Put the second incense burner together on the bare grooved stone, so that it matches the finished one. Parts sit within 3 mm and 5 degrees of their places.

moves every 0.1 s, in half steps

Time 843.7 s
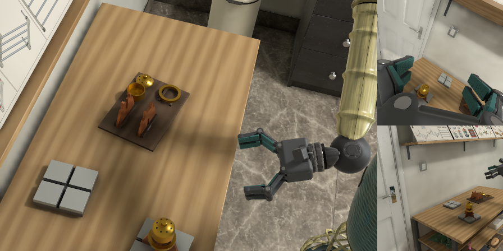C550 R560763443404529499494485599112e641692547

hold
B505500502
B518500507
B533500513
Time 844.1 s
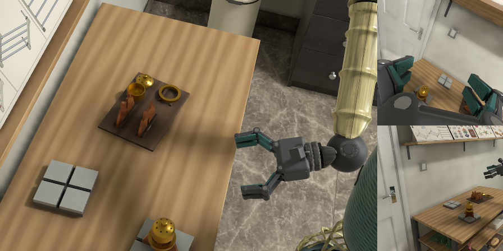C550 R557763443404529497493485599112e637692548

B543501517
B545501518
B540501514
B528500510
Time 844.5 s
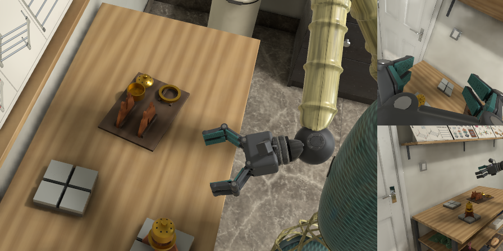C550 R541764444405529493488485598112e616692553

B513500504
hold
hold
hold
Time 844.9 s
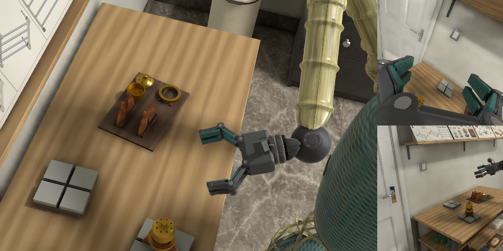C550 R540763444405529492488485598112e613692554

hold
hold
R501502502
R490514524499504498500
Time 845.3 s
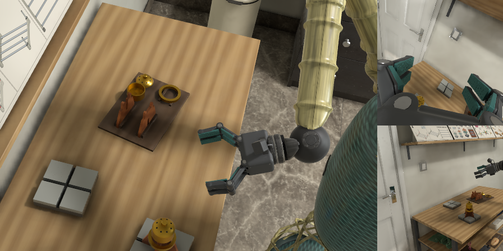C550 R539764445405529493488485598112e613692554

R478526550498508494500
R470536571498510492500
R467544584497512490497
R464550589497514488500
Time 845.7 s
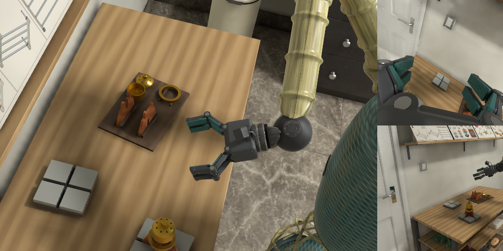C550 R532773461406535500495488599110e610696563

R464550589497516488500
R464548587497516490500
R464546587497514490500
R464548589497514490500
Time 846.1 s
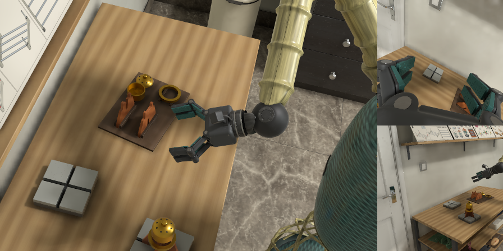C550 R524783481410542509505490599109e608703576

R466548588497514490497
R466548586497514490500
R464546587495514491500
R464548589495514489500
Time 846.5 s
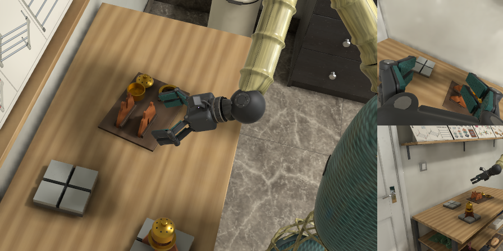C550 R516794500414549516515492599106e608710588

R464548589495514489500
R464548587495514491500
R466548586495514491497
R466548586495512491500
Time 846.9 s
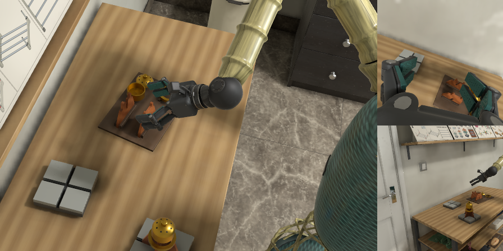C550 R508805520420556523524495597103e608719599

R464546589493512491500
R464548589493514491500
R466548586496514493500
R466548586496514493500
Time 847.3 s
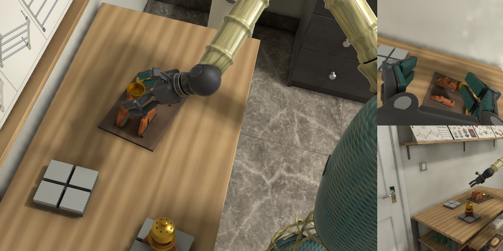C550 R500816539426562528533497594103e609727608

R466548586493512491497
R467548582494512493500
R470548573495510495500
R479540551495508495500
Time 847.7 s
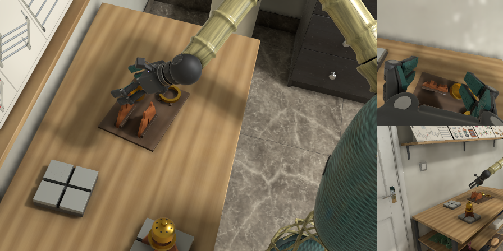C550 R493827556432567531541500591100e609736615

R488530532
R495516514499502498500
hold
hold
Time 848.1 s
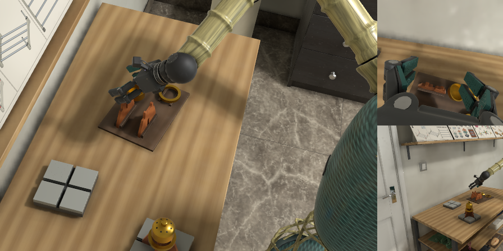C550 R492830559434568531542500591100e608739617

R500498500
R500504500501500502474
R503524497501502502500
R505544495500502500475
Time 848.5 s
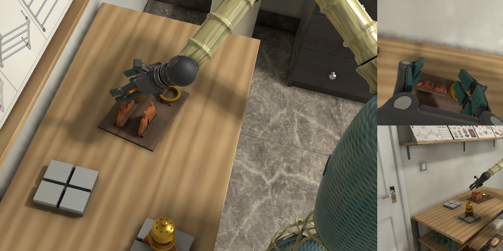C550 R493833559434568532543500590072e607740617

R503550497500502500500
R502542499
R502526499
R502510499
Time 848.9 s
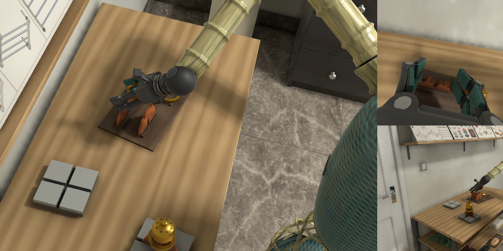C550 R493841559434568532544500590072e604745616

hold
R500500500500500500497
R499500498500500500466
hold
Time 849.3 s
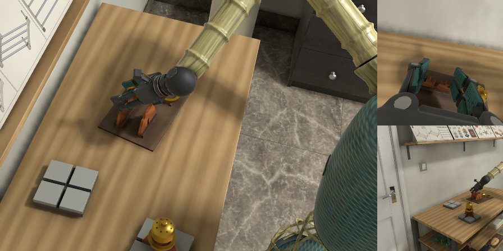C550 R493841559434568532544500590051e604745616

hold
hold
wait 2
R499472498
R495446491
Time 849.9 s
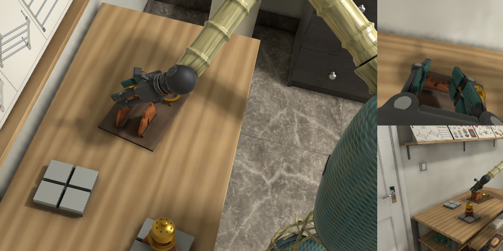C550 R493837558434567532544500590051e605744616

R482438464500498500500
R466448437502494499500
R455466421502494499500
R453478413500492500500
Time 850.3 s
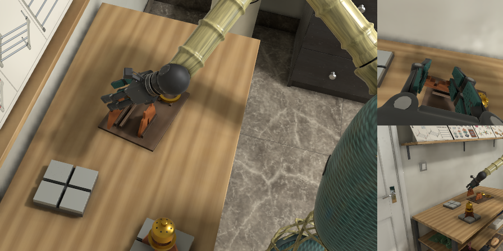C550 R485828544433568530540499591051e600738608

R453490411500492500500
R452496409498492501500
R452500409499492502500
R452502409501490502500
